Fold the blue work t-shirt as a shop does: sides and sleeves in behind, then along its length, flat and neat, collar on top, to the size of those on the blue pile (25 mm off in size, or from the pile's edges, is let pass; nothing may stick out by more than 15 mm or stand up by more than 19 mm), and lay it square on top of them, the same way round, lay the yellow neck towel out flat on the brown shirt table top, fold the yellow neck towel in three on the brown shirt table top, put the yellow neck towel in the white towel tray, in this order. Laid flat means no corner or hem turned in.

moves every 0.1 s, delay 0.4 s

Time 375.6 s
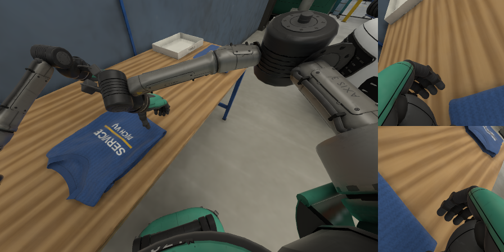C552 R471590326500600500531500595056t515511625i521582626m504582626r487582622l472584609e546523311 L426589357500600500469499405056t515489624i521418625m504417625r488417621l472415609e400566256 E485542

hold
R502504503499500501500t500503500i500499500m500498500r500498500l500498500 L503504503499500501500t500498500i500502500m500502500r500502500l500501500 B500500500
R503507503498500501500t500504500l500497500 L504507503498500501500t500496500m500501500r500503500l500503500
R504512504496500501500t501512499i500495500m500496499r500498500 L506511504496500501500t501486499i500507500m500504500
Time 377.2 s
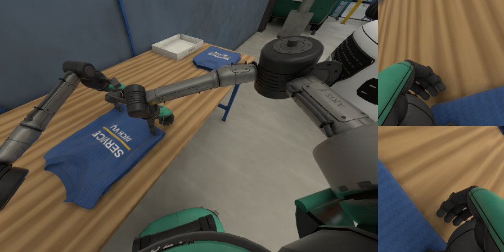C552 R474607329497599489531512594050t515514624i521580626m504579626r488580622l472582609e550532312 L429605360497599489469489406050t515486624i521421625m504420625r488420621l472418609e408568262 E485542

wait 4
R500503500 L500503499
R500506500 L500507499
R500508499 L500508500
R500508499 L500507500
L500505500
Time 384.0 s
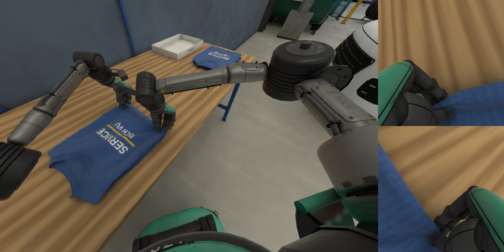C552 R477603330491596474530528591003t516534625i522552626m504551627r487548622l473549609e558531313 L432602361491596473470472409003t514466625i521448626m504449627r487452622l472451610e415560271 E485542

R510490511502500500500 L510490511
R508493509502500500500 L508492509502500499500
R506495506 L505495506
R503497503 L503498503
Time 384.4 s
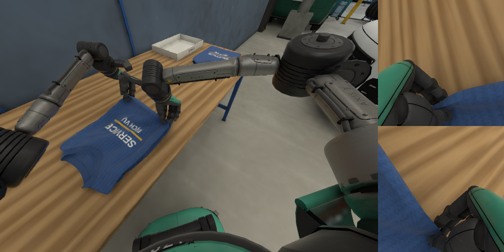C552 R481597335493597476531525592003t516534625i522552626m504551627r487548622l473549609e562528312 L437596367492597477470475408003t514466625i521448626m504449627r487452622l472451610e420556275 E485542

hold
hold
L499499500
hold
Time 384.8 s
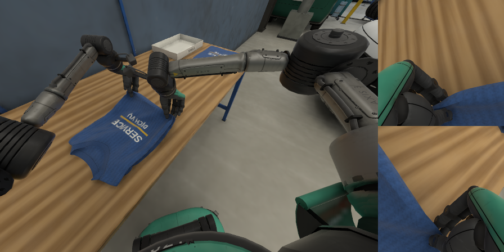C552 R485595339493597478530523592003t516534625i522552626m504551627r487548622l473549609e564527312 L440593370493597479469477407003t514466625i521448626m504449627r487452622l472451610e423554277 E485542

hold
hold
hold
hold
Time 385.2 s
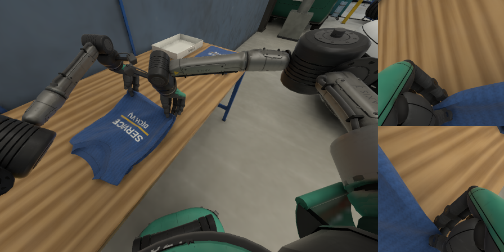C552 R485595339493597478531523592003t516534625i522552626m504551627r487548622l473549609e564527312 L440593370493597479469478407003t514466625i521448626m504449627r487452622l472451610e423554277 E485542

B501499500
B503497500
B507493500
B511488500
B516482500
B519478500
B523475500
B526472500
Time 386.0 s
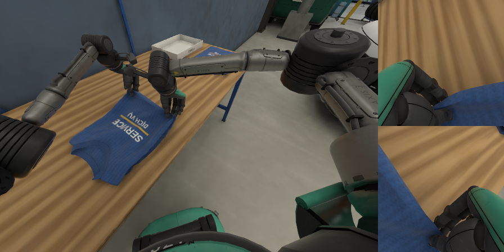C551 R485594339493597479531522593003t516534625i522552626m504551627r487548622l473549609e565527313 L440593370493598479469478407003t514466625i521448626m504449627r487452622l472451610e424554278 E485542

R500500500 B529468501
B532465501
B534463500
B535461500
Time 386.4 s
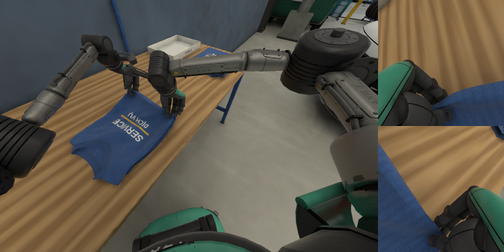C552 R485595339493597479531523592003t516534625i522552626m504551627r487548622l473549609e565527314 L440593370493597479469478407003t514466625i521448626m504449627r487452622l472451610e424554279 E485542

B536460500
B538459501
B538459500
B537459500
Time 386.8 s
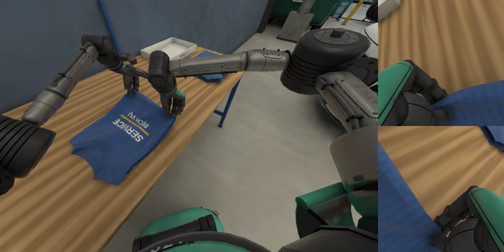C552 R485595339493597478531523592003t516534625i522552626m504551627r487548622l473549609e566527314 L440593370493597479469478407003t514466625i521448626m504449627r487452622l472451610e425554279 E485542

B536460500
B536461501
L500499499 B534463501
B532466500
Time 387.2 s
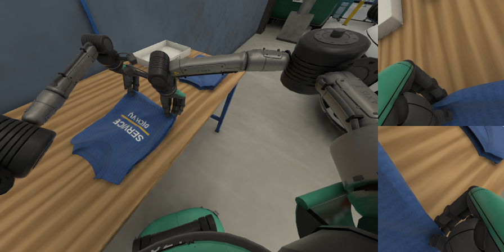C552 R485595339493597478531523592003t516534625i522552626m504551627r487548622l473549609e566527314 L440593370493597479469478407003t514466625i521448626m504449627r487452622l472451610e425554279 E485542

B529468500
B526471500
B523475500
B519479500
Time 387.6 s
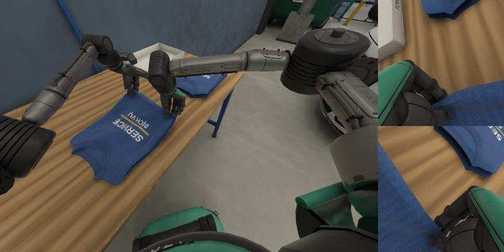C552 R485595339493597478531523592003t516534625i522552626m504551627r487548622l473549609e565527313 L440593370493597479470477407003t514466625i521448626m504449627r487452622l472451610e424554279 E485542

B515483500
B512487500
B508492500
hold
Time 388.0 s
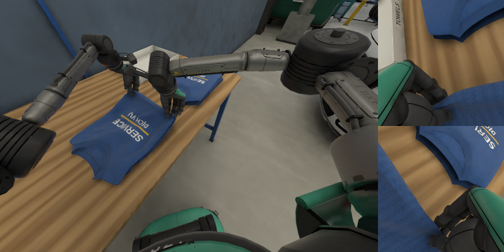C552 R484595339493597478531523592003t516534625i522552626m504551627r487548622l473549609e565527313 L440593370493597479470477407003t514466625i521448626m504449627r487451622l472451610e423554278 E485542

hold
hold
hold
hold
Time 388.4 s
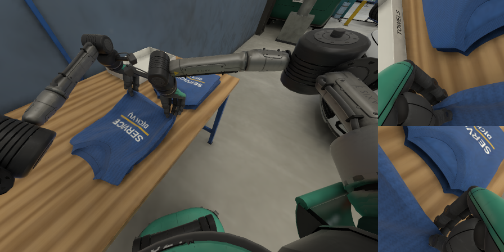C552 R484595339493597478531523592003t516534625i522552626m504551627r487548622l473549609e564527311 L440593370493597479469477408003t514466625i521448626m504449627r487451622l472451610e423553276 E485542

hold
hold
hold
hold
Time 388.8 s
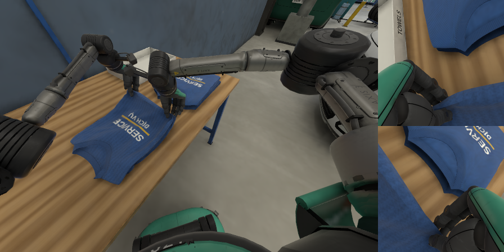C551 R485595339493597478531523592003t516534625i522552626m504551627r487548622l473549609e564527312 L440593370493597479469478407003t514466625i521448626m504449627r487451622l472451610e423554277 E485542

hold
hold
hold
hold
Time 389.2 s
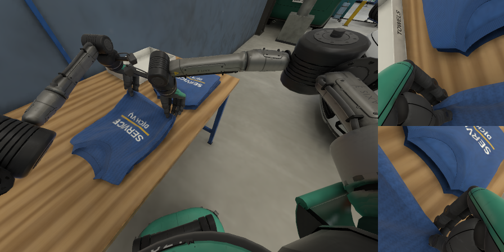C552 R485595339493597478531523592003t516534625i522552626m504551627r487548622l473549609e564527312 L440593370493597479469478407003t514466625i521448626m504449627r487451622l472451610e423554277 E485542

hold
B502498500
B506493500
B511487500
B515482500
B519478500
B523473500
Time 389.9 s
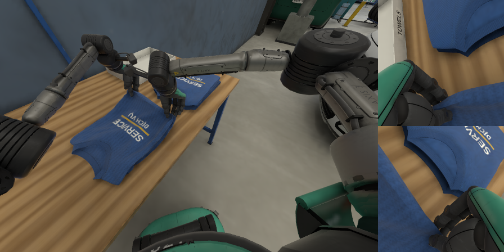C551 R485594339493597479531522593003t516534625i522552626m504551627r487548622l473549609e565528313 L440593370493598479469478407003t514466625i521448626m504449627r487451622l472451610e423554278 E485542

B527469500
B530466500
B532463500
B534460501
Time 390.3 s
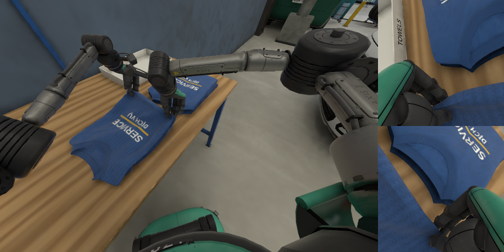C551 R485595339493597479531523592003t516534625i522552626m504551627r487548622l473549609e564527312 L440593370493597479469478407003t514466625i521448626m504449627r487451622l472451610e423554277 E485542

B536458501
B537457500
B537457500
B537457500
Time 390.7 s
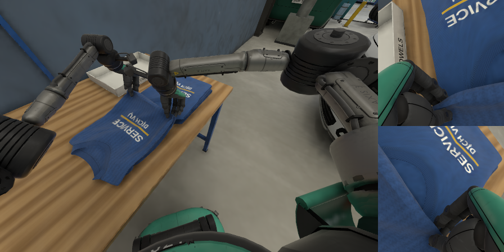C552 R485595339493597478531523592003t516534625i522552626m504551627r487548622l473549609e564527312 L440593370493597479469478407003t514466625i521448626m504449627r487451622l472451610e423554277 E485542

B536458500
B534460500
B532463500
B530465500
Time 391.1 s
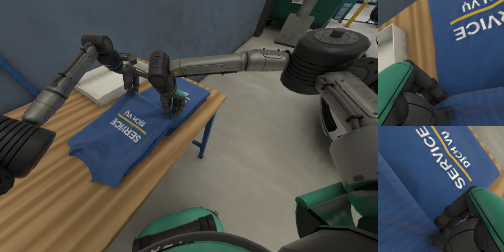C552 R485595339493597478531523592003t516534625i522552626m504551627r487548622l473549609e564527312 L440593370493597479469477407003t514466625i521448626m504449627r487451622l472451610e423554277 E485542

B527468500
B524472501
B520477500
B516482500
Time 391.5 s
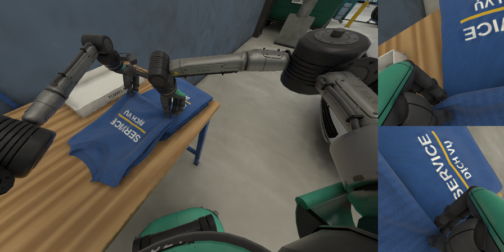C552 R485595339493597478531523592003t516534625i522552626m504551627r487548622l473549609e564527312 L440593370493597479469477407003t514466625i521448626m504449627r487451622l472451610e423554277 E485542

B511487500
B507493500
hold
hold
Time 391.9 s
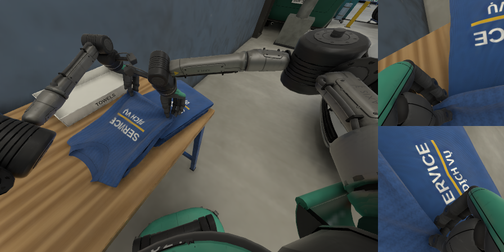C552 R484595339493597478531523592003t516534625i522552626m504551627r487548622l473549609e564527311 L440593370493597479469477408003t514466625i521448626m504449627r487451622l472451610e423553276 E485542

hold
hold
hold
hold
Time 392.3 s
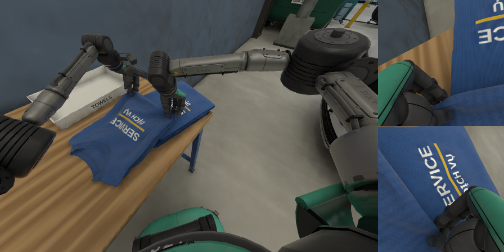C552 R485595339493597478531523592003t516534625i522552626m504551627r487548622l473549609e564527312 L440593370493597479469477407003t514466625i521448626m504449627r487451622l472451610e423554277 E485542

hold
hold
hold
hold
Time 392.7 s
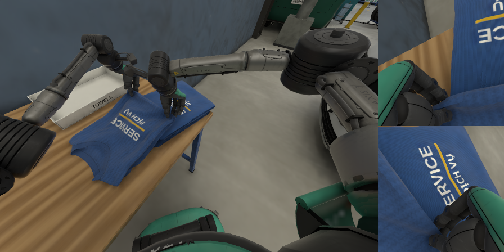C552 R485595339493597478531523592003t516534625i522552626m504551627r487548622l473549609e564527312 L440593370493597479469478407003t514466625i521448626m504449627r487451622l472451610e423554277 E485542

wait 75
R499496498 L500496499
R498492496501501500500 L499492498501501500500
R497488493502502499500 L498487496501502499500
R496485491502503499500 L498485494501503499500
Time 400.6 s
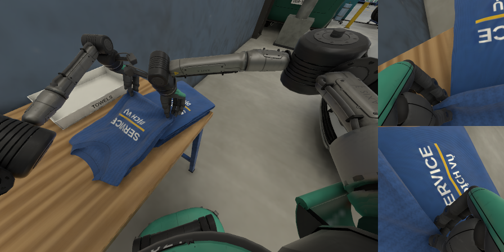C552 R485595339493597478531523592003t516534625i522552626m504551627r487548622l473549609e564527312 L440593370493597479469478407003t514466625i521448626m504449627r487451622l472451610e423554277 E485542

R494482489501503499500 L498482494502504499500
R493481487502503499500 L497481493502504499500
R493482486502504499500 L497481492502504499500
R492483485502505499500 L498482492502504499500
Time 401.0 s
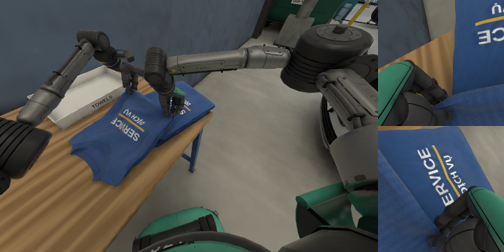C552 R483590336493598481533521592003t516534625i522552626m504551627r487548622l473549609e563525312 L439589369493598480467479408003t514466625i521448626m504449627r487451622l472451610e421554276 E485542

R491483485501505499500 L498483492502505499500
R491483484501505499500 L497483492501505499500m501516491
R492484484502505499500 L497484491501505499500
R491484483502505499500e486485497 L497484491502505499500
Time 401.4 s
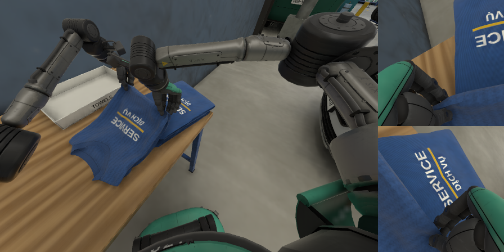C552 R480583331493598484539517590003t516534625i522552626m504551627r487548622l473549609e559522312 L438581366493598484461483410003t514466625i521448626m504449627r487451622l472451610e416554274 E485542

R491484483501505499500e485479495 L497484491502505499500
R491484483501505499500r500499499e484476493 L498484490502505499500
R491485484502505498500e483476491 L498484491502505499500e495498497
R491485484502505498500e483480492 L498484491502505499500e493496496
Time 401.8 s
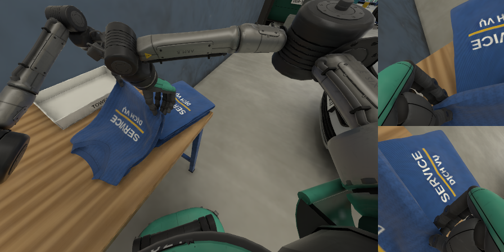C552 R476576324493599487546515588003t515534625i522552626m504551627r487548622l473549609e553517311 L437574362493599487454486412003t515466625i521448626m505448627r487451622l472451610e413553272 E485542

R492487484502505499500e484484492 L499487491501504499500
R492487486501504499500e486481490 L499488492501504499500
R494490490501503499500 L499490494501504499500
R496493493501502499500 L499493495
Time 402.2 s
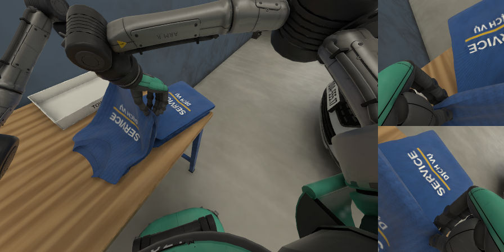C551 R472569318494599490553511584003t515534625i522552626m504551627r487548622l473549609e546508308 L436568359494599491447489416003t515466625i521448626m505448627r487451622l472451610e410553270 E485542

R498496496 L500496497
hold
hold
hold
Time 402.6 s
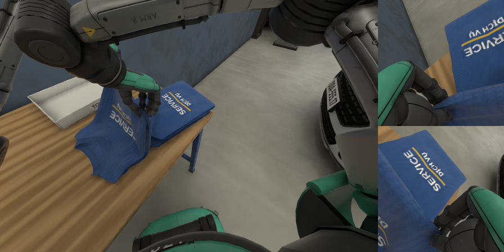C552 R470565313495600493557509582003t515534625i522552626m504552627r487548622l473549609e541502305 L436564356495600493443491418003t515466625i521448626m505448627r487451622l472451610e408553269 E485542

L500499500
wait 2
R501499499 L500499500
R501496500 L501496501501501499500
R502492502501501500500 L502492502
R503489503e503487494 L503488504501500499500
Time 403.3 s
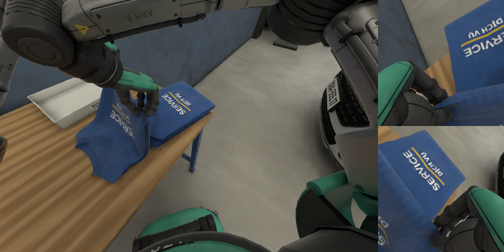C552 R470565313495600493557509582003t515534625i522552626m504552627r487548622l473549609e541502304 L436563355495600493443491418003t515466625i521448626m505448627r487451622l472451610e408552269 E485542

R504486504501500499500e503482491 L504486505
R506484506502500499500e505484492 L506484506502500499500
R507483507502500499500 L507483507503500499500
R508483507502500498500 L508483507503500499500
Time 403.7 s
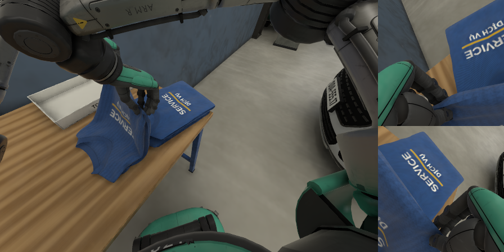C552 R470562314495600494558508581003t515534625i522552626m504552627r487548622l473549609e542500303 L436560356496600494442492419003t515466625i521448626m505448627r487451622l472451610e408551270 E485542

R509485507502500498500 L509484507502500499500
R510486507503500498500e508489494 L510486507502500498500
R510488507e507484490 L510488507502500498500
R508491505502500499500 L508491505502500499500
